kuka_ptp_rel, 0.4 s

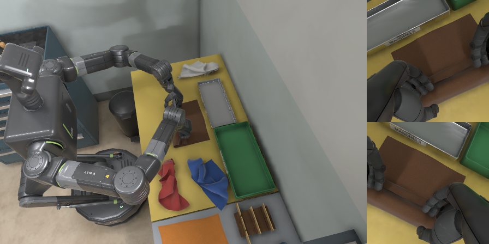R joints 103 30 -101 87 -85 67 -115, 526 -64 62, -46 26 -85, 88 0 -48, 26, tips 15 27 124, 21 67 125, 4 67 125, -13 68 122, -28 70 109. L joints 78 26 -64 87 70 -91 63, 524 55 62, -46 -26 -85, -88 0 48, 26, tips 15 -26 124, 21 -67 125, 4 -67 126, -13 -68 122, -28 -69 110. Torso joints 213. Base. Camera 488 -621 1037, 7 51 -86, 97 -23 -6

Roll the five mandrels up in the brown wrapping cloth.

R: PTP_REL {A1 1.55, A2 4.60, A3 -2.21, A4 13.71, A5 -12.02, A6 -4.52, A7 11.80}
R: GRIP(25.5)
L: PTP_REL {A1 -2.71, A2 4.41, A3 -0.58, A4 13.05, A5 -6.57, A6 2.21, A7 6.67}
L: GRIP(25.6)
